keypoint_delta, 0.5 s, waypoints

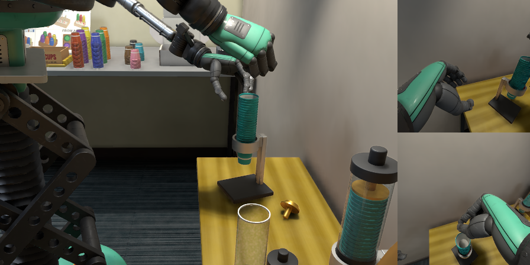R 124 173 724, 33 79 52, 84 0 -54, 0, tips 14 38 125, 17 50 125, 6 44 73, -10 40 65, -21 39 59. L 94 284 916, 22 72 -66, -96 28 -2, 41, tips 15 -19 124, 21 -75 125, 4 -75 125, -12 -76 122, -27 -78 109. Camera 456, 1 39 92, 100 -1 0

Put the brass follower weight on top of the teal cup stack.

R513522469482501512518501489t500481500i498526502m500500500r500500501l500500501 L500500500504499500496501500t500501500i500500500m500499500r500500500l500500500
